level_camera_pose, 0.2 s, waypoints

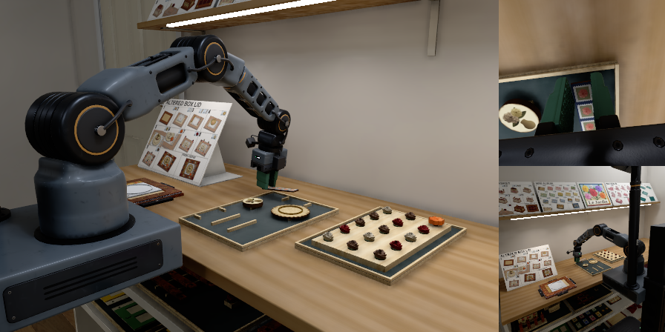R 46 315 1155, -11 99 12, 71 0 70, 22. Base. Camera 1165, 0 22 97, 100 1 0
R511579539489599512571500570022 B500500500

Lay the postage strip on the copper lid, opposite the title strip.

R505575538487599511563500577020
